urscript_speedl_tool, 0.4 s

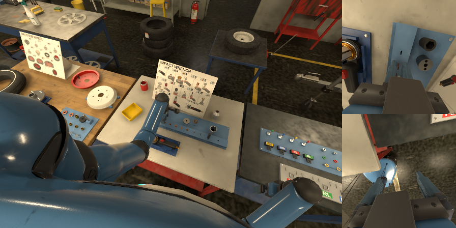R 446 748 53, 0 100 0, 94 0 -34, 94. L -44 834 501, 0 100 0, 35 0 94, 17. Base. Camera 1733, 1 83 55, 100 -1 0

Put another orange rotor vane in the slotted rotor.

speedl(in_tool([0.000, 0.000, 0.000, 0.00, 0.00, 0.00]), a=5) # right
rq_move(0) # right
speedl(in_tool([-0.001, 0.001, 0.006, 0.00, 0.00, 0.00]), a=5) # left
rq_move(254) # left
set_base([0.000, 0.000, 0.000])
